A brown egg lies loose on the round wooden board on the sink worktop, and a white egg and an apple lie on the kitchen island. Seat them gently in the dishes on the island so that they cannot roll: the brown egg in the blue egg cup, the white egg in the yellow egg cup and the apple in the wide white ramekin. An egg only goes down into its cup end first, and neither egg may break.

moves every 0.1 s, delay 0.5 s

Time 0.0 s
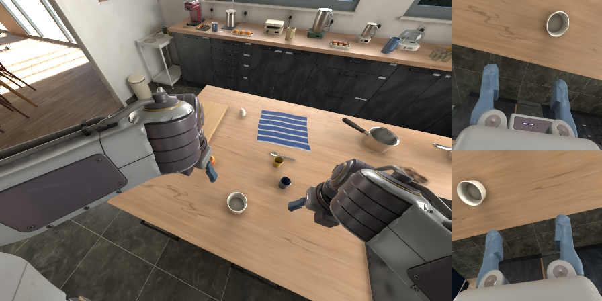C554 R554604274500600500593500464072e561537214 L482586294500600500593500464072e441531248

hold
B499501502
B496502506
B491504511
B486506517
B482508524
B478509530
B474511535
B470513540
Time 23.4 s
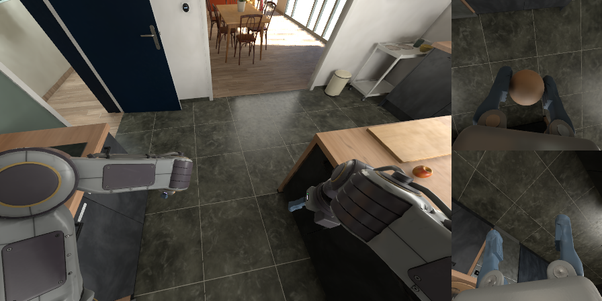C554 R554604274500600500593500464072e563537213 L445634303459591509520500598039e439548275

B541474414
B541475413
B540475414
B540475415
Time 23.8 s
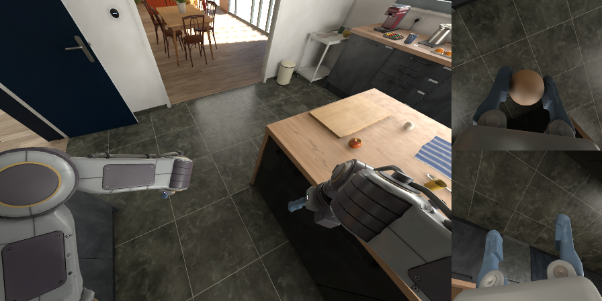C554 R554604274500600500593500464072e561537214 L445634303459591509520500598039e434548271

B540475416
B539476417
B538476418
B538477420
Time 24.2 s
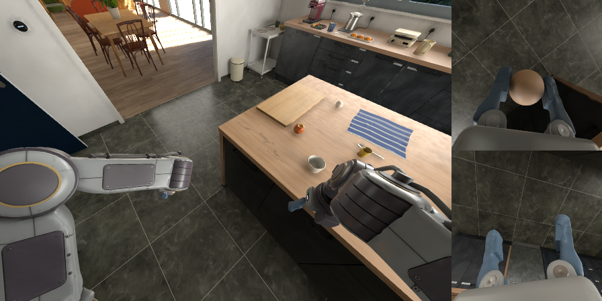C554 R554604274500600500593500464072e564537213 L445634303459591509520500598039e439548274

B538477422
B536478423
B535479426
B534480428
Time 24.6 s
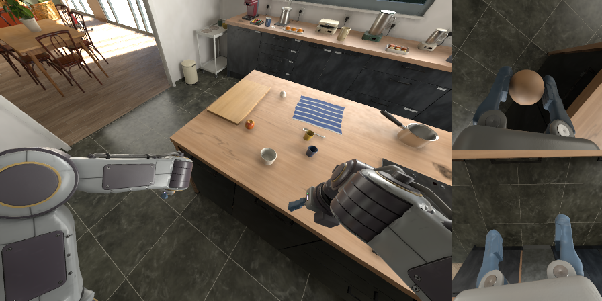C554 R554604274500600500593500464072e563537213 L445634303459591509520500598039e439548274

B533480431
B532481434
B530482437
B528483440
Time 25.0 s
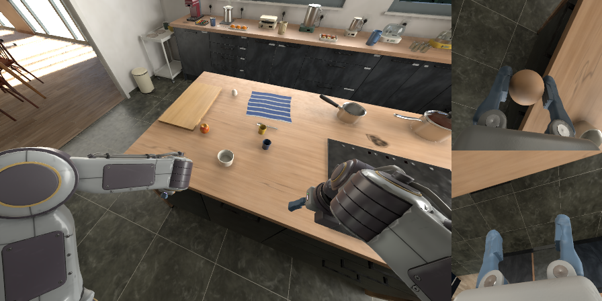C554 R554604274500600500593500464072e563537213 L445634303459591509520500598039e438548274

B527484444
B526485448
B524487451
B522488454
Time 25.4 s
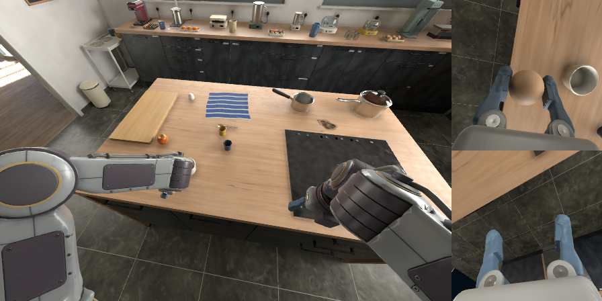C554 R554604274500600500593500464072e561537214 L445634303459591509520500598039e434548271

B520489459
B518490463
B516491467
B514492471
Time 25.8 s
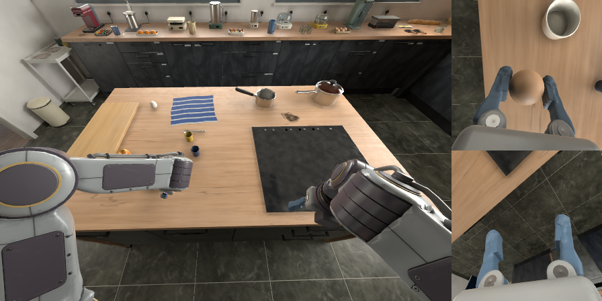C554 R554604274500600500593500464072e561537214 L445634303459591509520500598039e434548271

B512493476
B509495480
B507496485
B505497489
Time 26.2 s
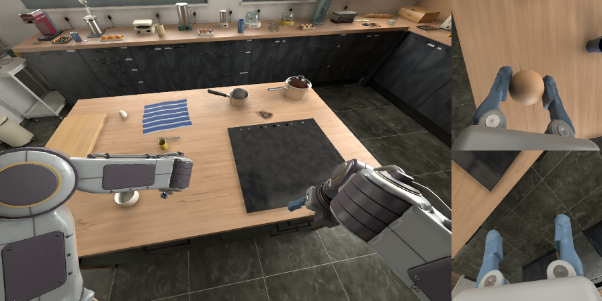C554 R554604274500600500593500464072e562537214 L445634303459591509520500598039e436548272

B503498493
hold
hold
L491503510501502502500
